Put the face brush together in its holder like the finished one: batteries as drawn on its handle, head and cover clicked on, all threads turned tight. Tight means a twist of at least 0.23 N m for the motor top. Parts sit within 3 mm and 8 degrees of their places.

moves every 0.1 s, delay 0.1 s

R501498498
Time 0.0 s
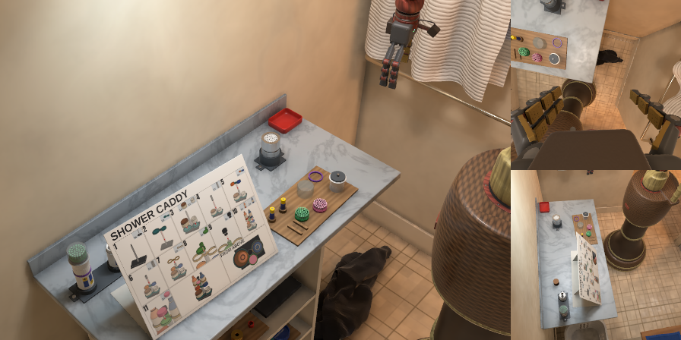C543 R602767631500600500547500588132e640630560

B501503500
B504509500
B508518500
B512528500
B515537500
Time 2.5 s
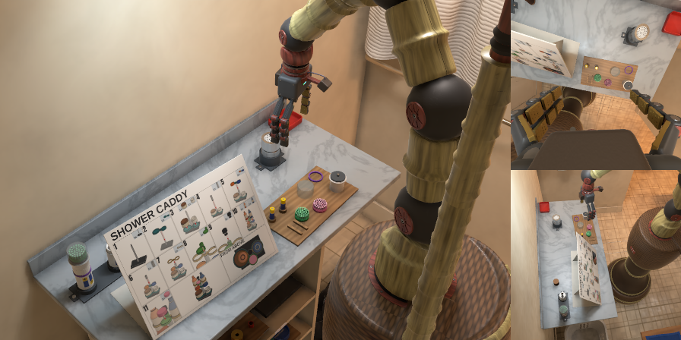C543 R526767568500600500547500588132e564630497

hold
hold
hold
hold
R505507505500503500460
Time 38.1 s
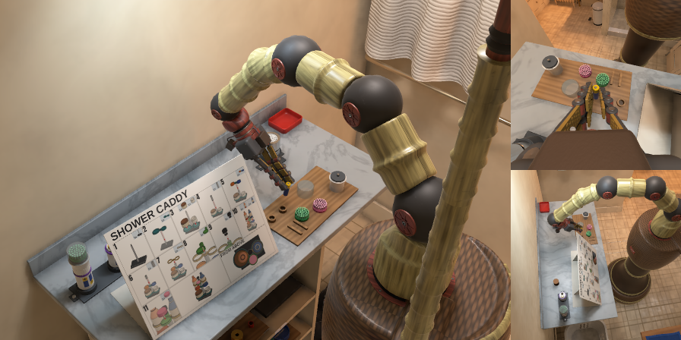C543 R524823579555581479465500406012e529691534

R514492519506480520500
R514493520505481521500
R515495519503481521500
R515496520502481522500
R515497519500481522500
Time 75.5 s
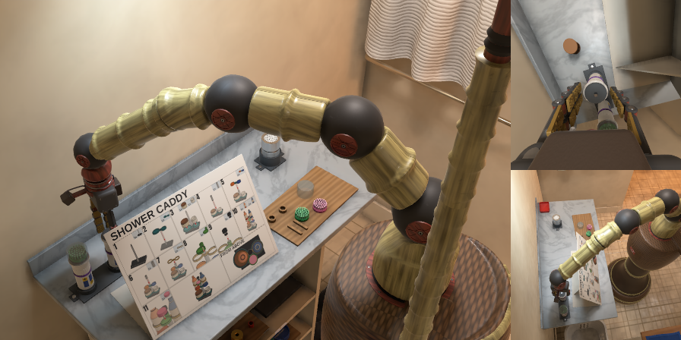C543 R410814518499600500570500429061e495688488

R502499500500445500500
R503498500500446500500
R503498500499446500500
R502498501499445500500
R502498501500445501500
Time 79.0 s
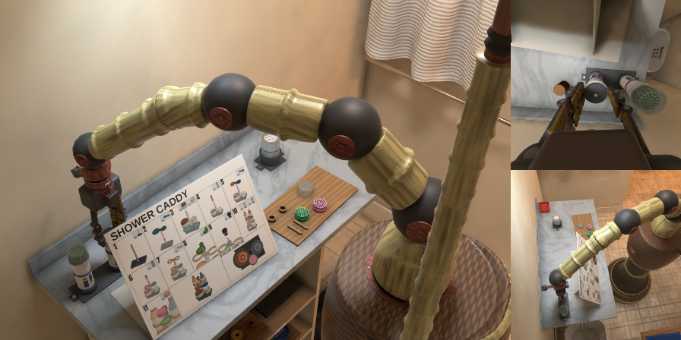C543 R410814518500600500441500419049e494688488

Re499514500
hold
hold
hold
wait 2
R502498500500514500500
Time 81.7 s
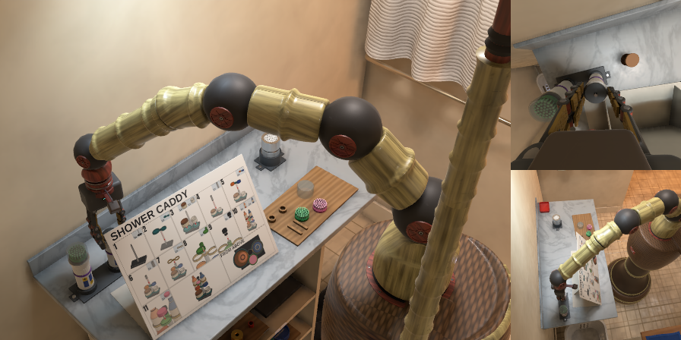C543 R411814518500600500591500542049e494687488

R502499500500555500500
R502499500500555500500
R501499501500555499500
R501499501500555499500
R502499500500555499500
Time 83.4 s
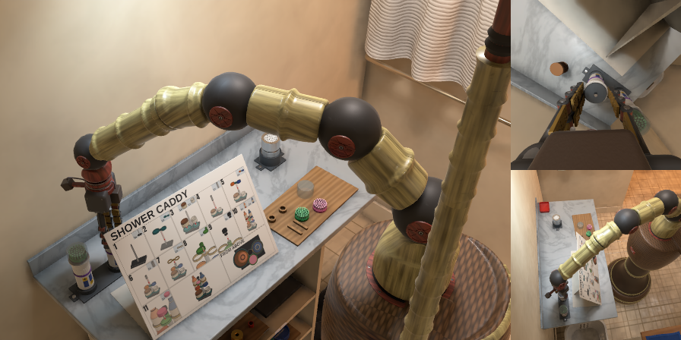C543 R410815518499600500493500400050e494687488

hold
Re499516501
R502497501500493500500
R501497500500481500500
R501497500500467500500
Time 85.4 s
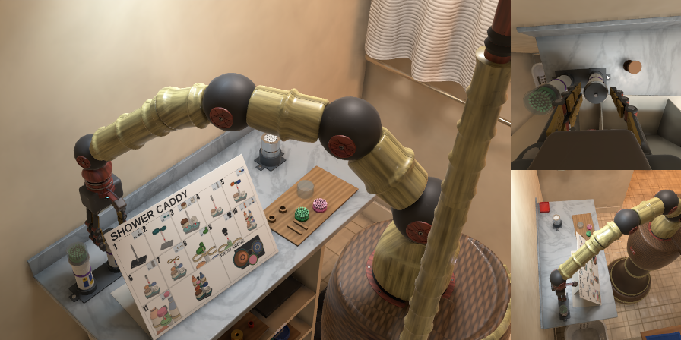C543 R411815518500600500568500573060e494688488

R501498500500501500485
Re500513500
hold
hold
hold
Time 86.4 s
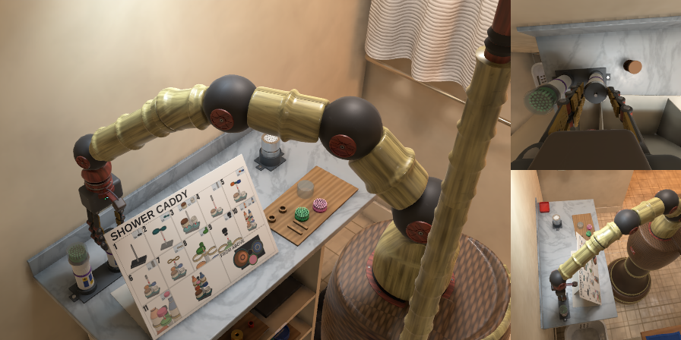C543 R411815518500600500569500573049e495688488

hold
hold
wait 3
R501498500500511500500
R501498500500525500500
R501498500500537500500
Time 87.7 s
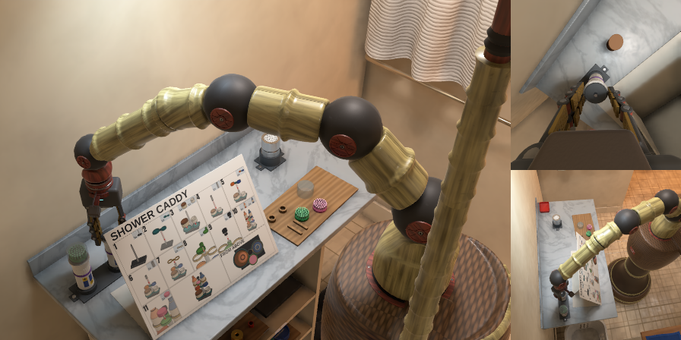C543 R410815518499600500600501494049e495688488

R502498500500526499500
R502498500500526499500
R502498500500526500500
R502498500500526500500
R502498500500527499500
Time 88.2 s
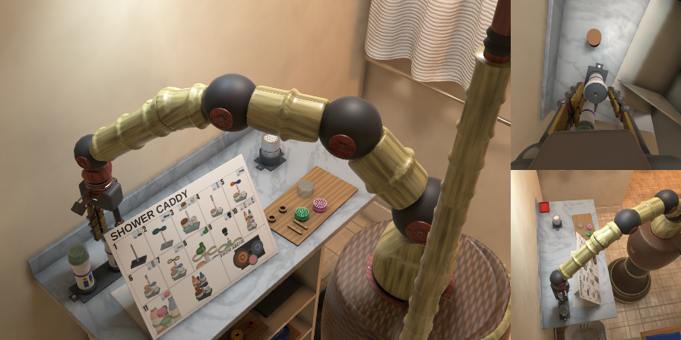C543 R410815518499600500587501450050e495688488

R502498501500526499500
R502498501499518500500
hold
hold
R501498500501502500511
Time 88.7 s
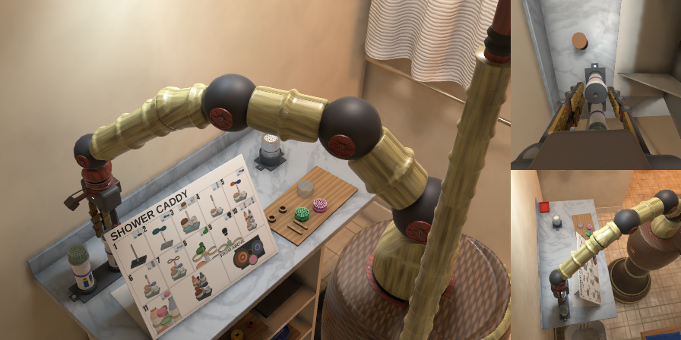C543 R410815518500600499573500432049e494688488

hold
hold
Re500511502
hold
hold
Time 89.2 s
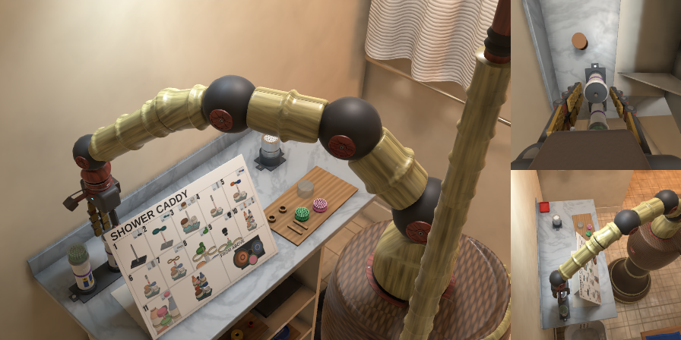C543 R410815518500600500572500431060e495689488

hold
hold
R502487500
R503476502499500500495
R511468510499499501500
R523471519499498500500
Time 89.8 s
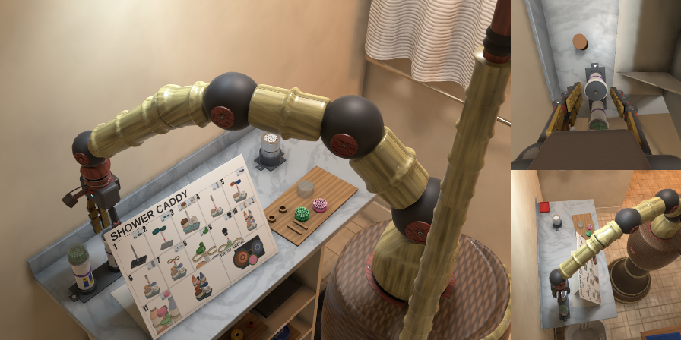C543 R411809518500600499572500431061e497683488

R533479529500496501500
R539490536499495500500
R542496539499494500500
R541496539499494500500
R542496537499493501500
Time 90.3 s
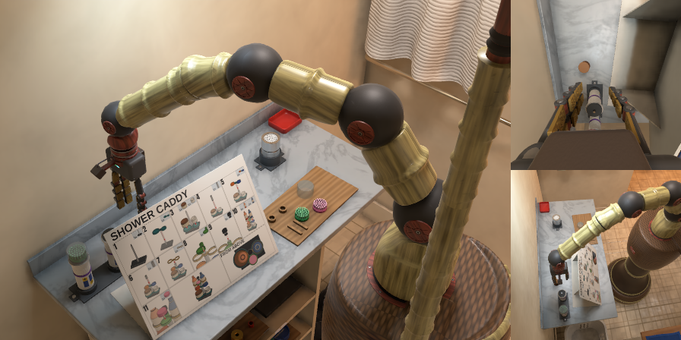C543 R429802536498600498578500437056e509673497

R543497537499493501500
R544499537498493501500
R544500537498493501500
R543501536498492501500
R544503534497492501500
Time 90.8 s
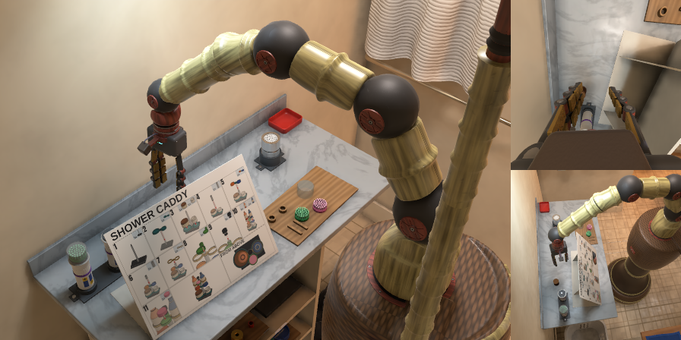C543 R450802556496600495585501448056e521669509

R546503532497492501500
R548503529497492501500
R551503523498492501500
R553504518498492501500
R554505512499493500500
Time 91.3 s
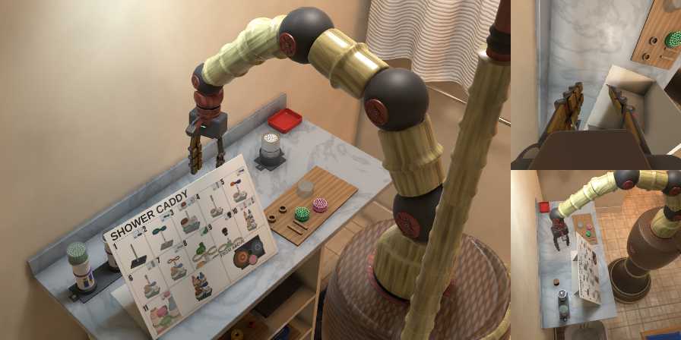C543 R475805571495599488592501461056e534668519

R554507507499493500500
R554510502500494500500
R554514498501495499500
R552518493503497498500
R549522488504498498500
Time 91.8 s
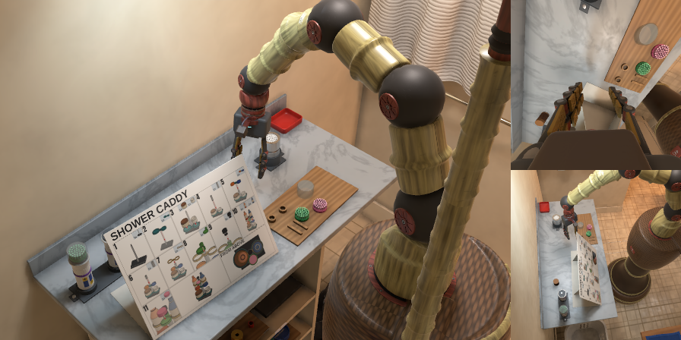C543 R504811575495599487596501471056e546666522

R547525484505499498500
R546526484506499498500
R545525484506500497500
R541523485505500497500
R532518488504500498500
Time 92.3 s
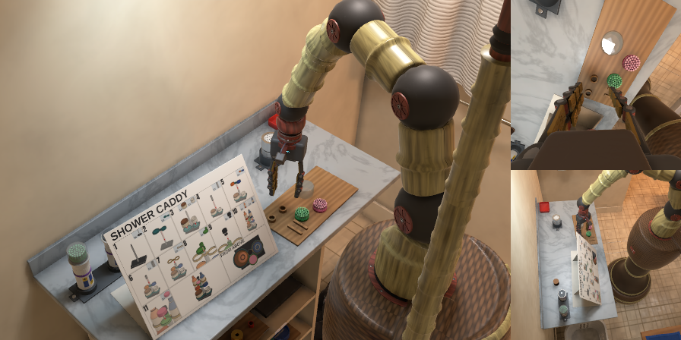C543 R528825568498600496596501473056e554667522

R521512491
R511505495
R503500497501500499500
R500498499
hold
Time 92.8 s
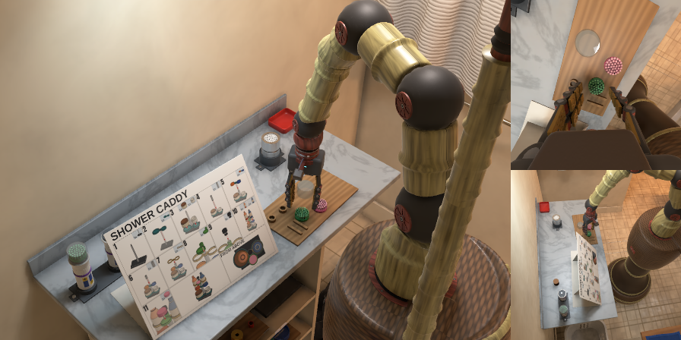C543 R536830565500600499596500473056e556668522

hold
hold
R500498498
hold
hold
hold
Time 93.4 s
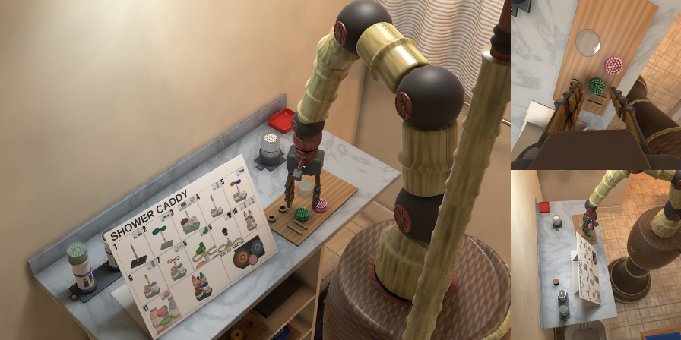C543 R536830565500600500596500473056e556668522

hold
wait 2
R501507498
R502516498
R502521497
R501520499501500501500
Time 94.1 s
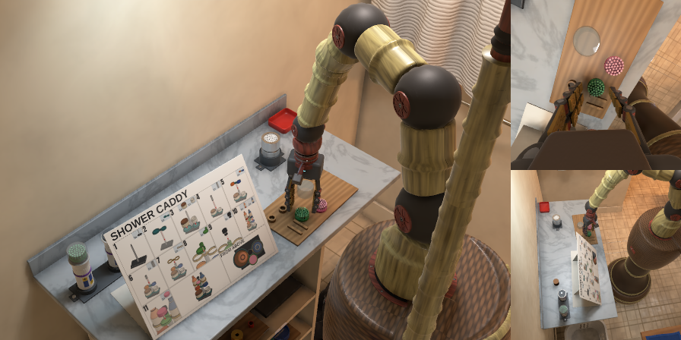C543 R536836565500600499596500473056e555672525

R500516498
R501510498
R500503498
hold
R500498499
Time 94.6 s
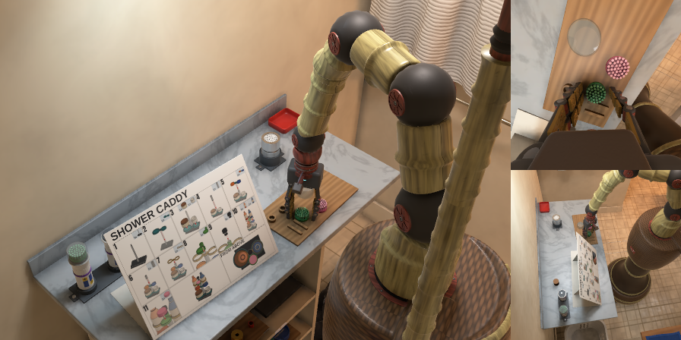C543 R536841565499600500596501473056e554676527

R501498499500500500460
R501499499500500500460
R500499499500500500460
R500498499
hold
R501498499500500500460
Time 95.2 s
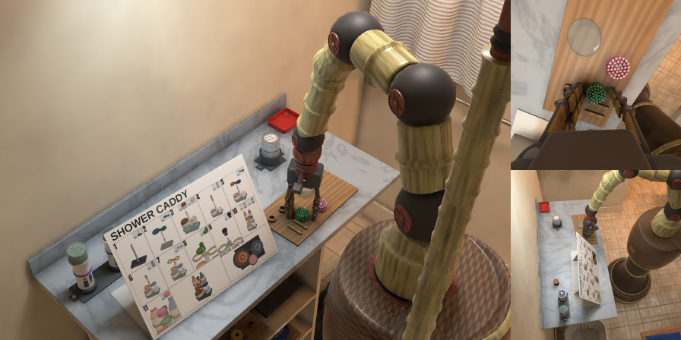C543 R536841565499600500596501473050e554676527

R501498499500500500460
R500498499500500500460
hold
hold
hold
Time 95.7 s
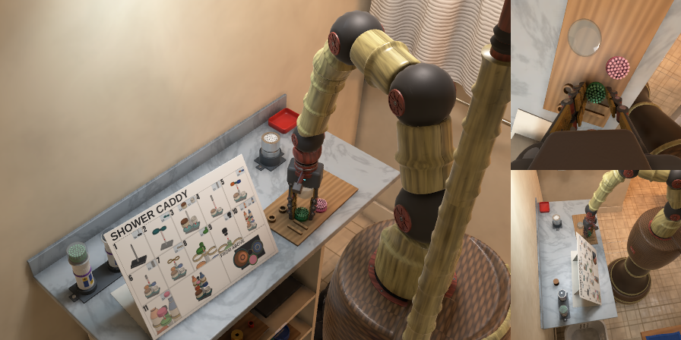C543 R536841565499600500596500473040e554676527

hold
R501488499
R499476499
R492465502500498500500
R482462505499496500500
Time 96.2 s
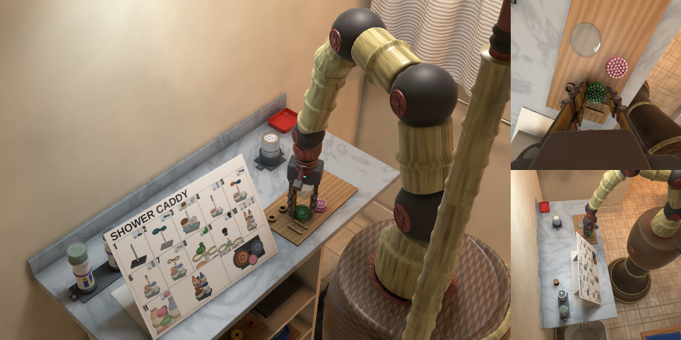C543 R536837565499600500596501473039e555673525

R468464510497494500500
R458469515496492501500
R454471517496490501500
R454472516497490501500
R454471512497491501500
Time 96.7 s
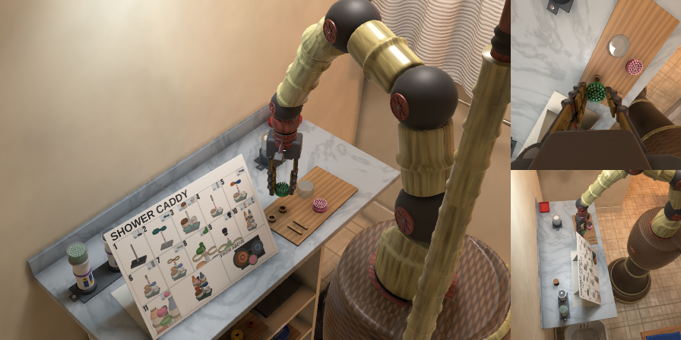C543 R516818572500600495599500487039e548665521

R453473507497490501500
R451475501498489501500
R450479493499488501500
R450483485501488501500
R450486479502487501500
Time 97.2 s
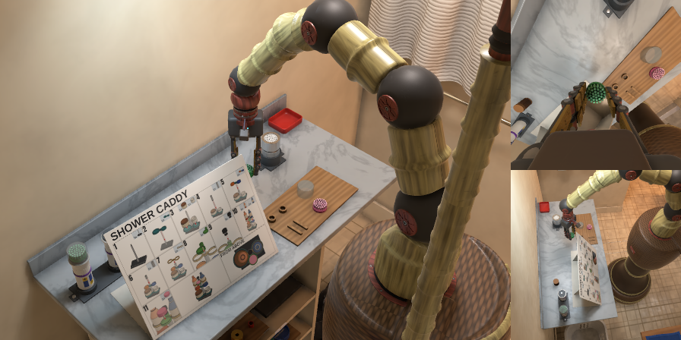C543 R490806573500600491600500506039e536665518

R452489473502487501500
R453490471502488501500
R454492470502488501500
R454493469502488501500
R454494468502488501500
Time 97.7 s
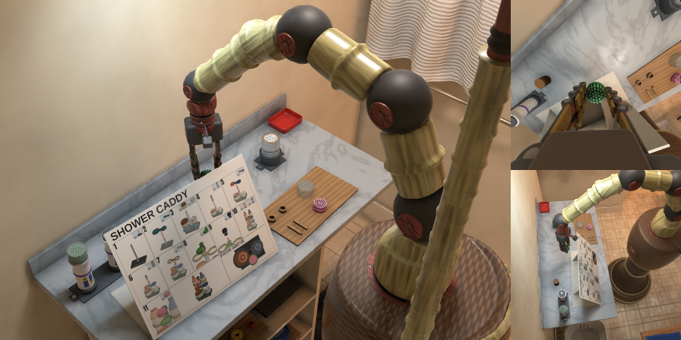C543 R465802559502600496596500529039e524665508

R455495467502488501500
R457497466501488502500
R456498467501488502500
R457500467501488502500
R456501467501487501500
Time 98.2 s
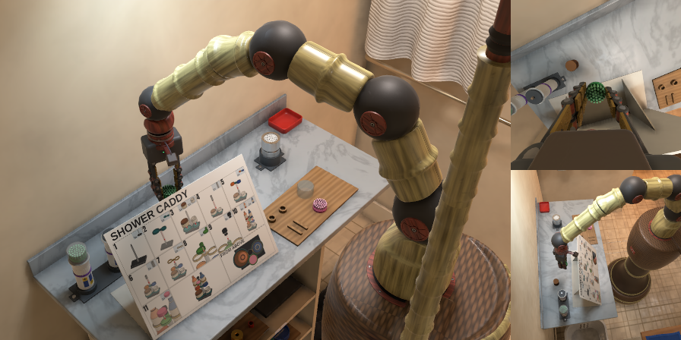C543 R441801541501600499587500549039e512669498

R457503466500487501500
R457504467500488501500
R460505468500488501500
R463505471500489501500
R472504478500491501500
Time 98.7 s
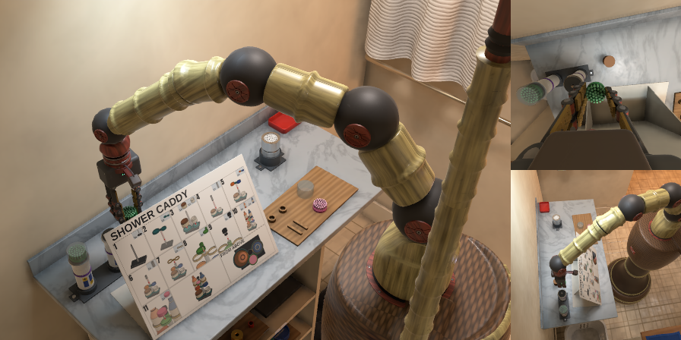C543 R418804523501600500573499568039e499678489

R482502485499494501500
R492499493499497501500
hold
Re501515500
hold
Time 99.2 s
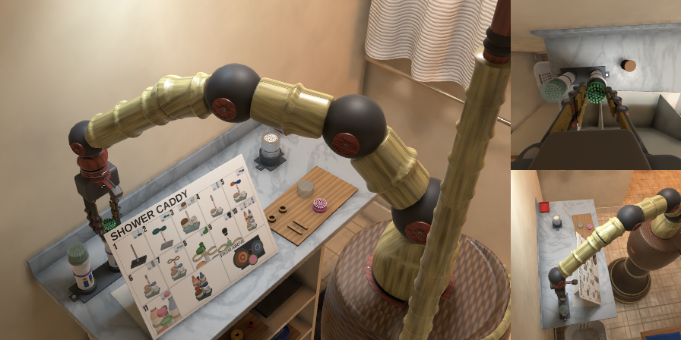C543 R410805517500600500568500573039e496681487

hold
hold
hold
hold
Re499511500
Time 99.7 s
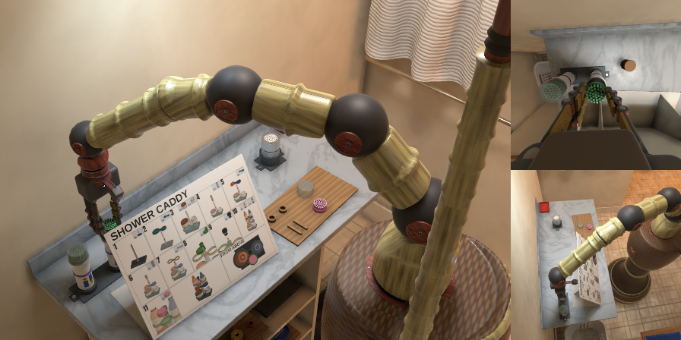C543 R410805517500600500568500573039e497683487

hold
hold
R501499501
R501501502
R502505503
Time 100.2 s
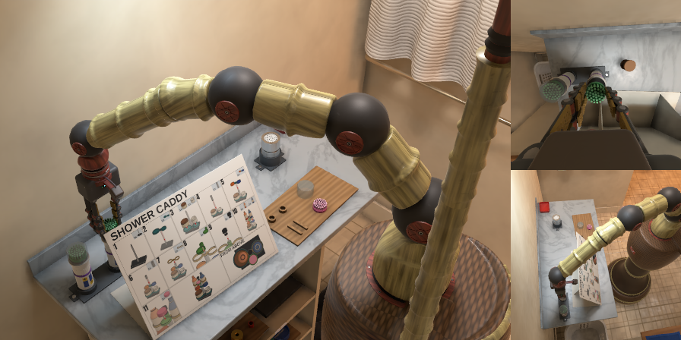C543 R410805518500600500568500573039e497684487

R502509502500500501500
R503510500
R503509499
R503509499
R503512500
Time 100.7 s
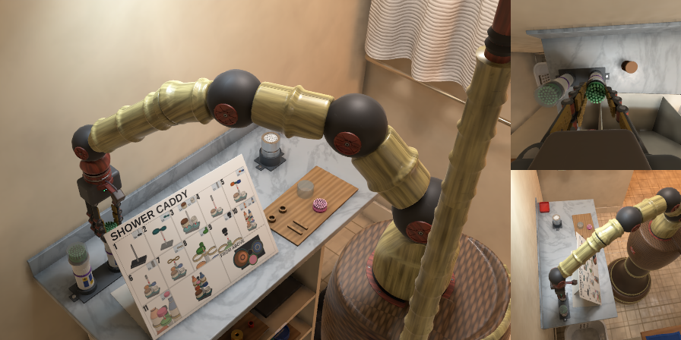C543 R410809518499600500568501573039e496686488

R504516500
R504518500
R504518499500500499500
hold
hold
